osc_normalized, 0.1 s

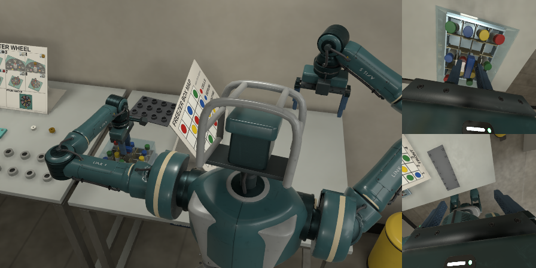R 328 -128 447, 0 0 -100, 0 -100 0, 110. L 341 522 99, -1 0 -100, -100 -6 1, 32. Base. Camera -556 -85 1122, 70 24 -68, 30 -95 -2

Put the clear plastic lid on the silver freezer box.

[0.000, 0.000, 0.000, 0.000, 0.000, 0.000, -1.00, -0.003, 0.000, 0.068, 0.000, 0.000, 0.000, 0.35, 0.000, 0.000, 0.000]
